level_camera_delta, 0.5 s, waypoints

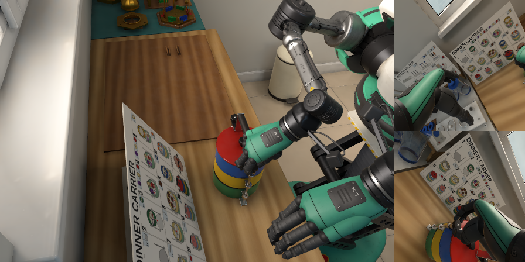R 152 618 449, -8 97 23, -94 1 -35, 17, tips 15 30 124, 25 61 125, 7 63 126, -10 42 56, -22 41 51. L 194 487 231, 0 100 0, 98 0 18, 96, tips 15 12 123, 21 -106 124, 4 -106 125, -13 -107 122, -28 -104 102. Base. Camera 802, 2 74 67, 100 -2 0

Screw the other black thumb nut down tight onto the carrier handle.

R501499501500512500485t504531487i497485494m498481491r500501500l500500500 L501499501500500500500 B500500500
